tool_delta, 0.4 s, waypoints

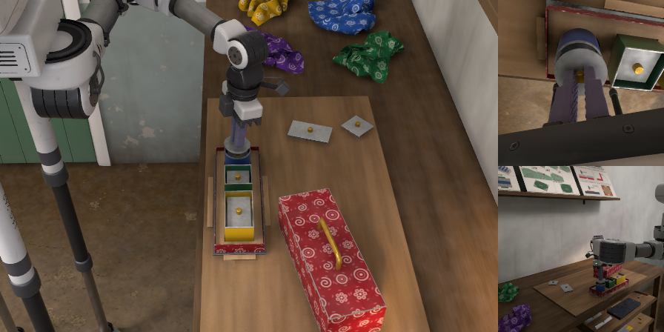R -23 928 1058, -10 99 -4, 39 0 -92, 10. Base. Camera 1037, 0 69 72, 100 0 0

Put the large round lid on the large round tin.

R501498505500500500490 B500500500
